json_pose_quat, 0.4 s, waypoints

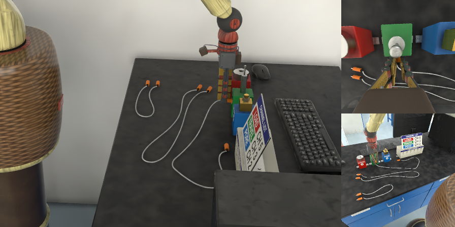R 710 264 66, 1 -1 -100, -2 -100 1, 12. Base. Camera 544 -1492 964, -1 87 -48, 100 2 2
{"arm": {"position": [0.710, 0.264, 0.066], "rotation": [0.004, 1.000, -0.010, 0.003], "gripper": 0.012}, "base": [0.000, 0.000, 0.000]}

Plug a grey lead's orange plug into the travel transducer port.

{"arm": {"position": [0.709, 0.264, 0.066], "rotation": [0.002, 1.000, -0.012, 0.016], "gripper": 0.000}}
